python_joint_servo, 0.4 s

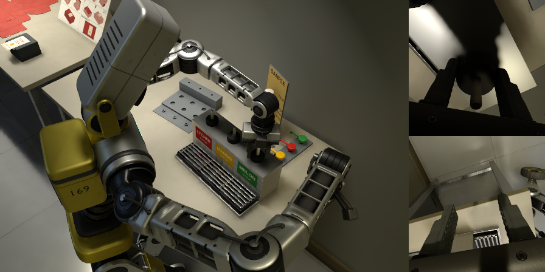R joints 124 60 -121 96 -74 87 -76, 449 -340 244, 0 0 -100, -96 -29 0, 50. L joints 97 3 -100 73 99 -83 -49, 466 -40 167, 0 0 -100, 88 -47 0, 45. Torso joints 405. Base. Camera -2 -694 1062, 28 64 -72, 92 -40 0
right.servo_j([2.159, 1.044, -2.117, 1.670, -1.293, 1.524, -1.331])
right.gripper.move(0.050)
left.servo_j([1.687, 0.056, -1.749, 1.281, 1.735, -1.444, -0.859])
left.gripper.move(0.045)
torso.move(0.405)
base.move(0.000, 0.000, 0.000)

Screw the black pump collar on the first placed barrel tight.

right.servo_j([2.178, 1.056, -2.111, 1.711, -1.290, 1.538, -1.299])
left.servo_j([1.686, 0.052, -1.746, 1.276, 1.734, -1.447, -0.890])
left.gripper.move(0.054)
